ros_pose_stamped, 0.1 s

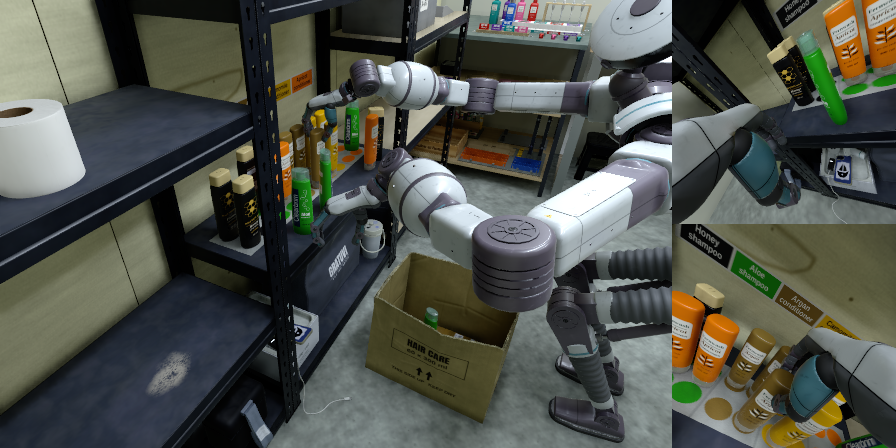R 1035 21 787, 18 0 -98, 98 -1 18, 33, tips 23 31 153, 30 85 155, 6 84 153. L 777 374 667, 12 9 -99, -82 -55 -15, 74, tips 21 -11 153, 30 -105 155, 6 -106 154. Base. Camera 350 1212 1339, 38 -74 -55, -89 -46 0
right_pose: {position: {x: 1.0347, y: 0.0209, z: 0.7867}, orientation: {x: 0.709, y: 0.699, z: 0.065, w: 0.065}}
right_gripper: {position: 0.0329}
right_thumb: {thumb_x: 0.0229, thumb_y: 0.0315, thumb_z: 0.1527}
right_index: {index_x: 0.0304, index_y: 0.0853, index_z: 0.1545}
right_middle: {middle_x: 0.0061, middle_y: 0.0842, middle_z: 0.1534}
left_pose: {position: {x: 0.7773, y: 0.3741, z: 0.6675}, orientation: {x: -0.880, y: 0.469, z: -0.034, w: 0.067}}
left_gripper: {position: 0.0738}
left_thumb: {thumb_x: 0.0210, thumb_y: -0.0110, thumb_z: 0.1530}
left_index: {index_x: 0.0301, index_y: -0.1049, index_z: 0.1547}
left_middle: {middle_x: 0.0063, middle_y: -0.1056, middle_z: 0.1545}
base: {forward: 0.0000, left: 0.0000, turn_left: 0.000}

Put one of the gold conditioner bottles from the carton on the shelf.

right_pose: {position: {x: 1.0347, y: 0.0209, z: 0.7848}, orientation: {x: 0.709, y: 0.699, z: 0.065, w: 0.066}}
right_gripper: {position: 0.0178}
right_thumb: {thumb_x: 0.0244, thumb_y: 0.0450, thumb_z: 0.1492}
right_index: {index_x: 0.0299, index_y: 0.0758, index_z: 0.1520}
right_middle: {middle_x: 0.0061, middle_y: 0.0812, middle_z: 0.1524}
left_pose: {position: {x: 0.7773, y: 0.3741, z: 0.6676}, orientation: {x: -0.880, y: 0.469, z: -0.034, w: 0.067}}
left_gripper: {position: 0.0737}
left_thumb: {thumb_x: 0.0210, thumb_y: -0.0111, thumb_z: 0.1530}
left_index: {index_x: 0.0303, index_y: -0.1054, index_z: 0.1547}
left_middle: {middle_x: 0.0063, middle_y: -0.1054, middle_z: 0.1545}
base: {forward: 0.0000, left: 0.0001, turn_left: 0.000}
